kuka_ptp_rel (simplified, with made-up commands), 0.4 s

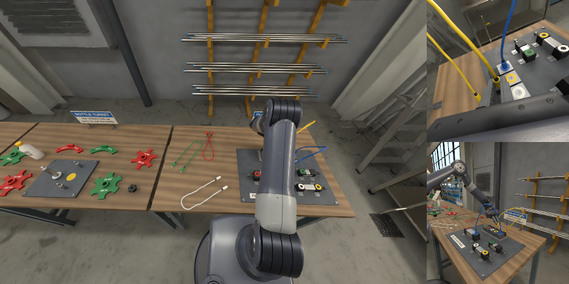R joints 4 64 68 -60 69 -53, 576 -222 108, -12 -81 -58, -99 14 1, 13. Torso joints 546. Base. Head 4 50. Camera 19 158 767, 64 4 -77, 7 -100 0

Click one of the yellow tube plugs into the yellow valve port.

PTP_REL {A1 -0.01, A2 0.13, A3 -0.10, A4 0.00, A5 0.00, A6 0.02}
GRIP(0.0)
